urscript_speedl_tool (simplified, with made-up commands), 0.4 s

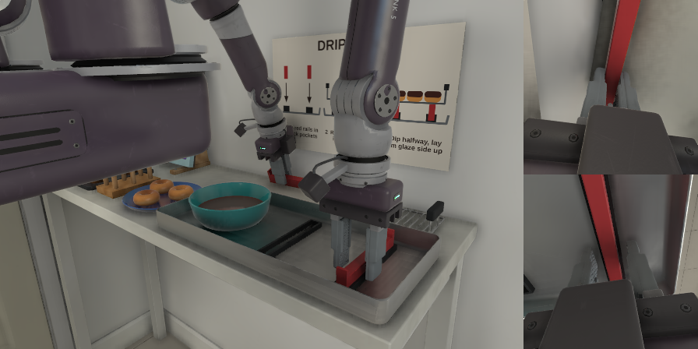R 122 270 452, 0 100 -1, 75 0 -66, 38. L 45 276 881, 19 96 23, -60 30 -75, 15. Base. Camera 298, -1 29 96, 100 4 0

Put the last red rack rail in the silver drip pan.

right: speedl(in_tool([0.001, 0.000, -0.014, 0.00, 0.00, 0.00]), a=5)
right: rq_move(153)
left: speedl(in_tool([0.002, 0.000, -0.015, 0.02, -0.02, 0.00]), a=5)
left: rq_move(255)
set_base([0.000, 0.000, 0.000])
